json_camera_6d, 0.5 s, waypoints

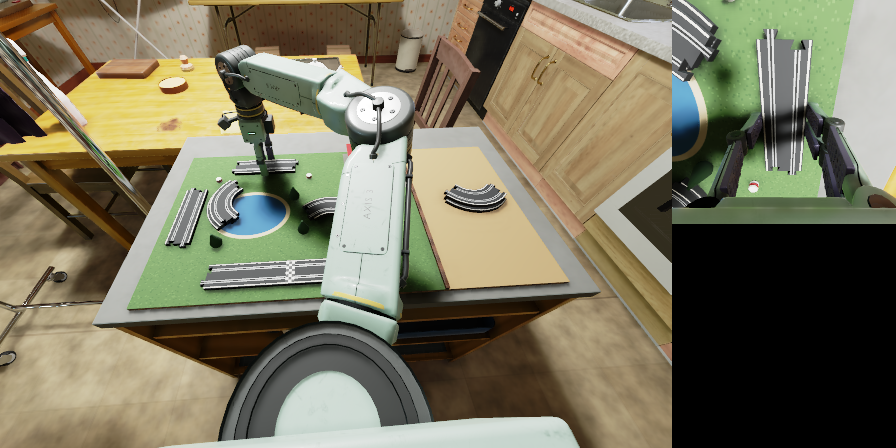R -202 -175 721, 0 61 79, -7 -79 61, 53. Base. Head -4 52. Camera 1329, 0 -61 -79
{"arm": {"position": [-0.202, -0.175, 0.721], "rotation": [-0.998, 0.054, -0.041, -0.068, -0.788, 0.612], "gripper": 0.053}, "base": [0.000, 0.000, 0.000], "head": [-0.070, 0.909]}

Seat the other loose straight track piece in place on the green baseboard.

{"arm": {"position": [-0.202, -0.176, 0.719], "rotation": [-0.998, 0.057, -0.040, -0.069, -0.787, 0.613], "gripper": 0.046}, "base": [0.000, 0.000, 0.000], "head": [-0.068, 0.909]}
